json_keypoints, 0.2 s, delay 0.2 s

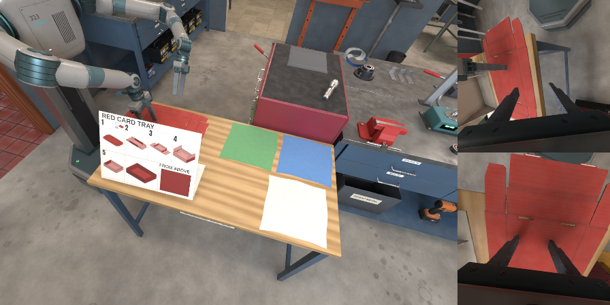R 579 -11 817, 17 3 -98, -19 98 0, 79. L 597 232 876, 11 -56 -82, -16 81 -57, 80. Base. Camera 1264 -615 1650, -21 59 -78, 90 43 8
{"right": {"points": [558.7, -15.5, 935.0, 588.7, -60.0, 816.9, 570.0, 37.0, 816.9]}, "left": {"points": [584.4, 298.9, 974.5, 589.6, 272.2, 847.4, 605.1, 191.5, 904.3]}, "base": [0.0, 0.0, 0.000]}

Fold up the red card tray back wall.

{"right": {"points": [521.5, 3.1, 931.1, 551.5, -41.6, 812.9, 532.7, 55.6, 812.9]}, "left": {"points": [584.3, 299.2, 974.6, 589.5, 272.5, 847.5, 605.1, 191.8, 904.4]}}
